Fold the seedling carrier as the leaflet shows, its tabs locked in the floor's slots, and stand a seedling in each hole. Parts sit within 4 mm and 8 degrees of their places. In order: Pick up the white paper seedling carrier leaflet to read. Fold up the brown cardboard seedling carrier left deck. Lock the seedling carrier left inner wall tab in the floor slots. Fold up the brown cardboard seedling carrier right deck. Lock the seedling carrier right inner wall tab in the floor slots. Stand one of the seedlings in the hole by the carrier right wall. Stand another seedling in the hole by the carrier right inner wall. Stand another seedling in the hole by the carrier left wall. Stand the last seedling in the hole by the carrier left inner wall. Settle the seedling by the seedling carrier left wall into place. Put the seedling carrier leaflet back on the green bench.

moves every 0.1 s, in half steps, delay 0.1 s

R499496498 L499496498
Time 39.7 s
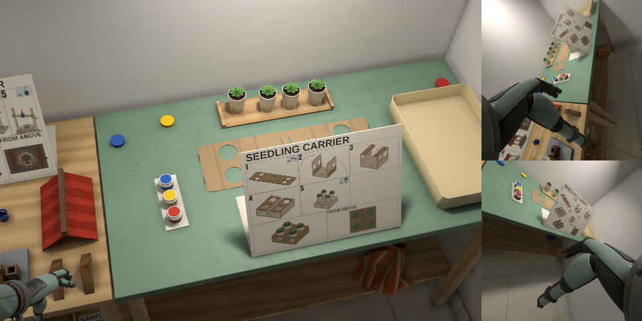C553 R493773327500600500549500587081t513490603i518589604m503590605e500776253 L410768362500600500451500413080t513510603i518411604m503410605e332755353

R499490498e513482496 L498490496e492474506
R498476496e536446483 L498478496e479428512
R498460496502500499500e546414476 L498460496e477396511
R498448496e546398476 L500448496e481390507
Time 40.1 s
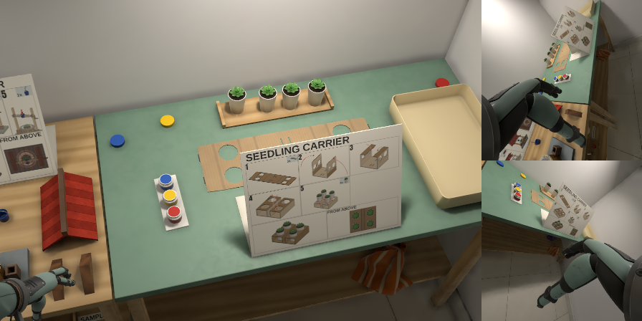C553 R493769327500600500549500587081t513490603i518589604m503590605e504771251 L410765362500600500451500413080t513510603i518411604m503410605e330748355

R498442496e542392482 L498442496e487396504
R498452496e526412485 L499452498e491420500
R499460498e518424487 L500458500e494432496
R500460500e516424488 L500460500e495434498
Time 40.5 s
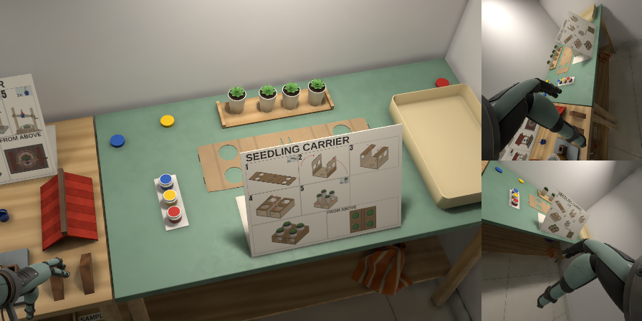C553 R493758326501600500549499587081t513490603i518589604m503590605e513749247 L410754362500600500451500413080t513510603i518411604m503410605e327725356

R500462500e516422488 L499462498e495438498
R499470498e514428487 L499470498e496444497
Re511446490 Le496462497
hold
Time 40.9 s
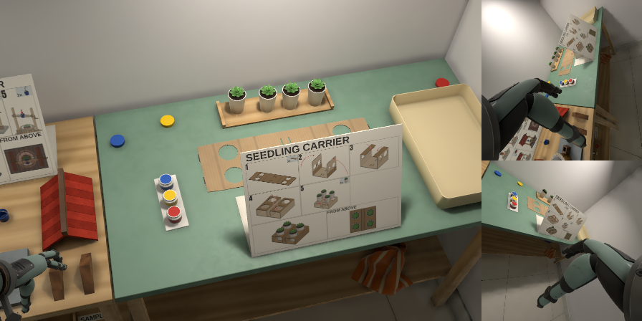C553 R493751327501600500549499587081t513490603i518589604m503590605e516732244 L411747362500600500451500413080t513510603i518411604m503410605e325711355

hold
hold
hold
hold
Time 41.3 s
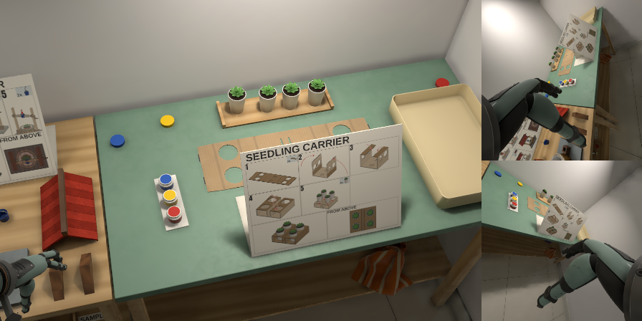C553 R493752327500600500549500587081t513490603i518589604m503590605e517729243 L411748362500600500451500413080t513510603i518411604m503410605e325709355

B502498501
B505495503
R502498499498500501500 B508492506
B512488508
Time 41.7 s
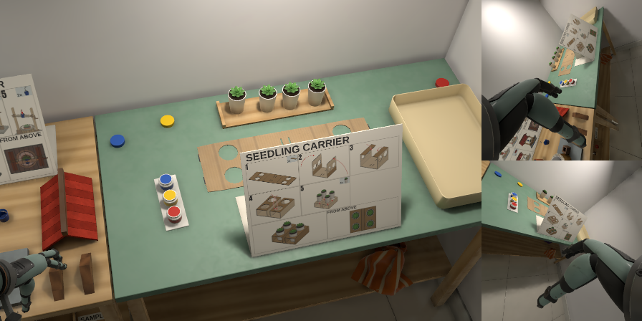C553 R494751328501600500549500587081t513490603i518589604m503590605e518729244 L411748362500600500451500413080t513510603i518411604m503410605e326709355

B516484510
B519481513
B522478515
B525474517
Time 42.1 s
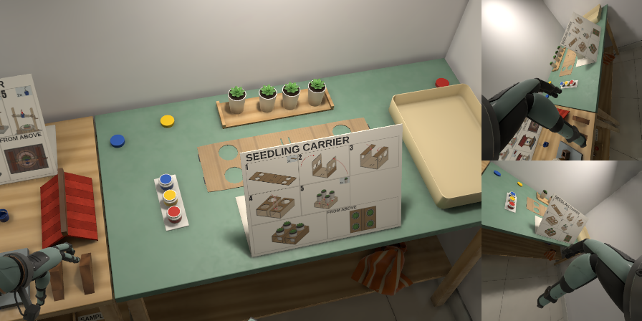C553 R501752334500600499545501589081t513490603i518589604m503590605e527729251 L417748366500600500455500411080t513510603i518411604m503410605e332709356

B529471519
B532469521
B535466523
R502498499 B537463525
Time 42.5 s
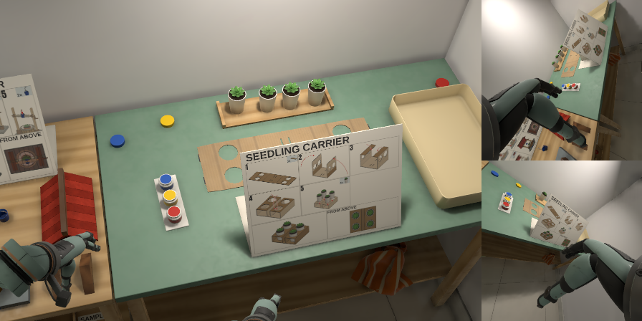C553 R515752348500600500539500592081t513490603i518589604m503590605e549729268 L429748373500600500461500408080t513510603i518411604m503410605e346709357

B540461526
B543459527
B545456529
B546455531
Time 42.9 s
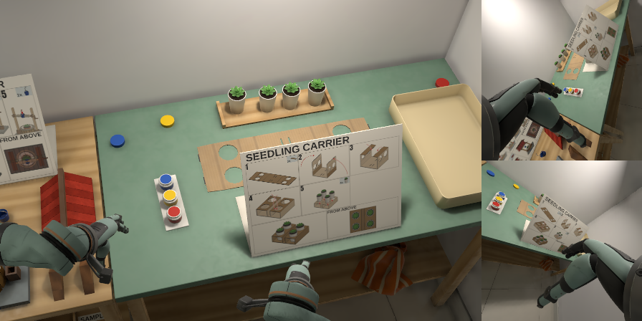C553 R529752363500600500532500595081t513490603i518589604m503590605e565729283 L442748382500600500468500405080t513510603i518411604m503410605e357709360

B548454532
B550452532
B551451533
B551450534
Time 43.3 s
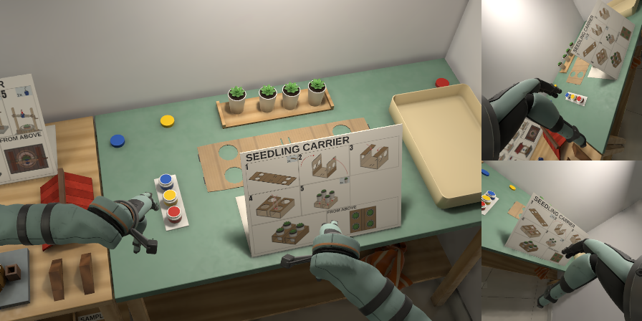C553 R548752388500600500522500598081t513490603i518589604m503590605e595729316 L459748398500600500479500402080t513510603i518411604m503410605e379709366

B552449534
B553449534
B553449534
B553450535
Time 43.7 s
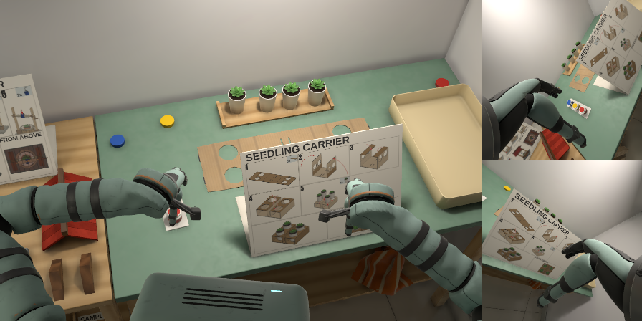C553 R563752414500600500511500599081t513490603i518589604m503590605e618729347 L474748414500600500489500401080t513510603i518411604m503410605e397709374

B552450535
B551450534
B551451533
B550452532
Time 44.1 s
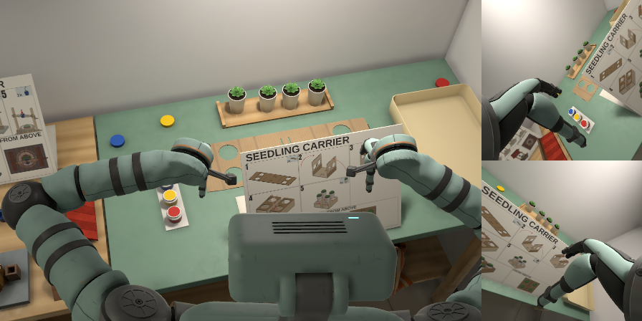C553 R574752437500600500502500600081t513490603i518589604m503590605e632729372 L484748429500600500498500400080t513510603i518411604m503410605e410709381

B548453531
B546455530
B544457529
B543459528
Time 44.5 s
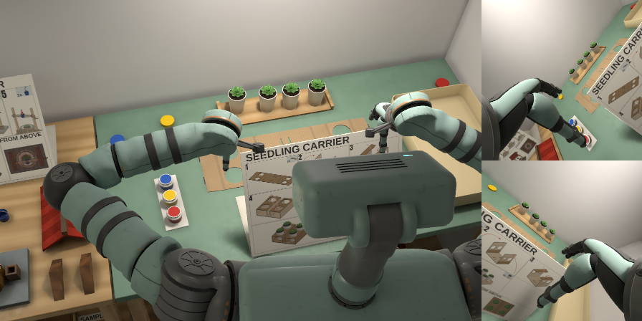C553 R583752463500600499492501600081t513490603i518589604m503590605e647729403 L495748446500600500508500400080t513510603i518411604m503410605e425709391

B540461526
B537464525
B535466523
B532469521
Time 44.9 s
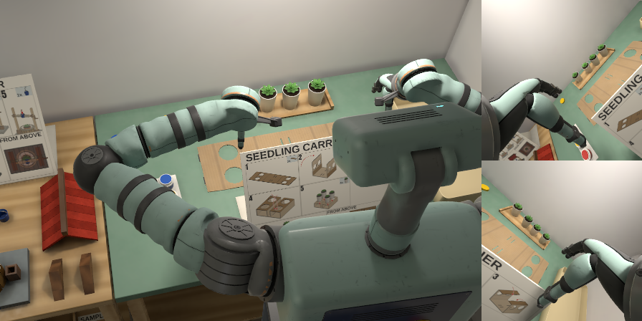C553 R589752487500600500483501599081t513490603i518589604m503590605e659729437 L502748462500600500517500401080t513510603i518411604m503410605e440709403

B529471519
B525474517
B522478515
B519482512
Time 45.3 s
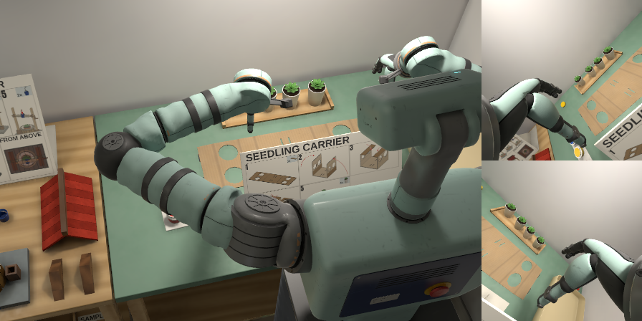C553 R591752500500600499479501598081t513490603i518589604m503590605e663729452 L506748472500600500521500402080t513510603i518411604m503410605e446709408

B515485510
B512488508
B509491506
B505495503
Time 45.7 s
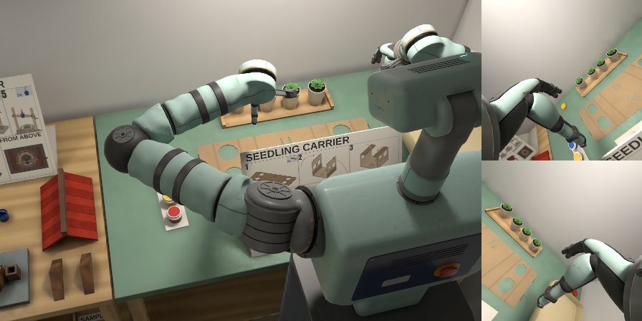C553 R592752508500600500476500597081t513490603i518589604m503590605e666729463 L508748477500600500524500403080t513510603i518411604m503410605e450709413

hold
hold
hold
hold
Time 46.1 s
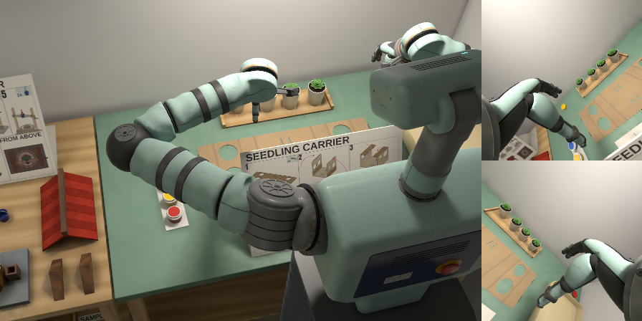C553 R592752509500600500475500597081t513490603i518589604m503590605e666729466 L508748477500600500525500403080t513510603i518411604m503410605e450709414

hold
hold
hold
hold
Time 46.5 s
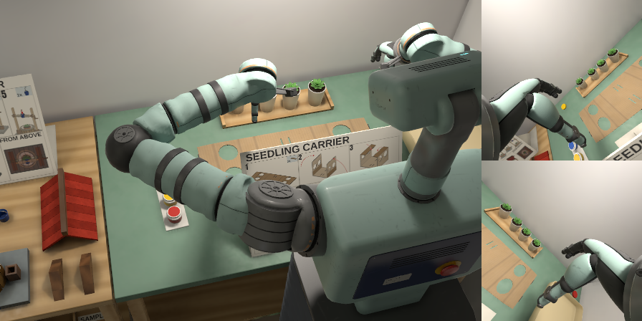C553 R592752509500600500475501597081t513490603i518589604m503590605e666729466 L508748478500600500525500403080t513510603i518411604m503410605e451709414

hold
R519504506500476500500 L540512492494498487500t500499500i500501500m500502500
R538512519500450500500 L581528488485496474500t500493501i500507501m500507500
R548516526501442503500 L600532490482496471500t500489501i500512501m500512500
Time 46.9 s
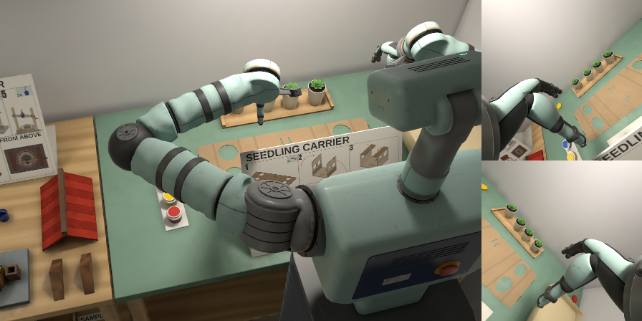C553 R594753510501600499463501593081t513490603i518589604m503590605e668729464 L513750477507600496525495403080t513509604i518412605m503412605e452710416

R550518527501442503500 L600532490482496471500t500485501i500514501m500512500
R549516524500442500500 L599534488480496470500t500488500i500512500m500512500
R545516523501440498500e511512485 L593534486483496469500t500488500i500511500m500512500
R543514522502440501500e501514492 L584534487486496472500t500494500i500506500
